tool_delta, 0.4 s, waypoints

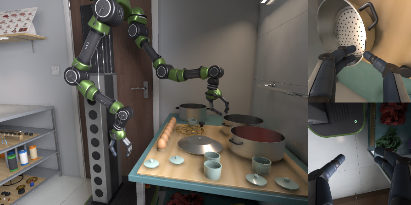R -191 451 901, 15 99 -3, 96 -15 -23, 64, tips 0 -41 146, 12 40 146, -12 40 146. L 398 236 976, 47 87 -14, -84 49 24, 15, tips 0 17 146, 12 -16 146, -12 -16 146. Base. Camera 1163, 0 18 98, 100 1 0

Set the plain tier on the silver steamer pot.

R500500500500500500501t500500500i500501500m500501500 L508509514500500500501t500501500i500500500m500500500
